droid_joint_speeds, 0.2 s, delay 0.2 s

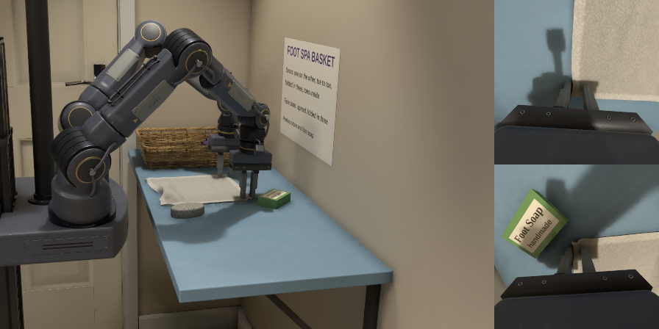R joints -19 49 1 84 -23 58 122, 505 -45 15, -4 0 -100, -100 -5 4, 16. L joints 6 41 18 93 -37 59 -55, 492 164 14, -5 0 -100, -100 -5 5, 22. Torso joints 406. Base. Camera 49 -1615 538, 27 93 -26, 96 -27 4

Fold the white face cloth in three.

[-0.01, -0.04, 0.00, 0.07, 0.00, -0.03, 0.01, 0.95, 0.00, -0.04, 0.00, 0.08, -0.01, -0.05, 0.03, 0.94, -0.001, 0.000, 0.000, 0.00]
